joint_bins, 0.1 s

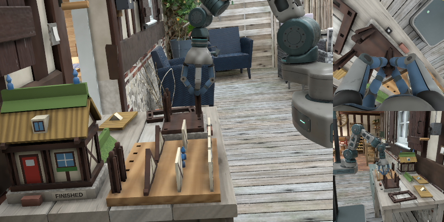R joints 71 -41 15 117 -7 42 -114, 444 -309 156, 12 3 -99, 1 100 4, 14, tips 0 -17 156, 17 0 157, 0 17 157, -17 0 157. Torso joints 585. Base. Camera 459 1105 460, 7 -96 -25, -99 -5 -10

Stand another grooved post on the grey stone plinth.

128 128 130 129 128 125 127 0 128 128 128 128 128 128 128 128 128 128 128 128 128 128 128 128
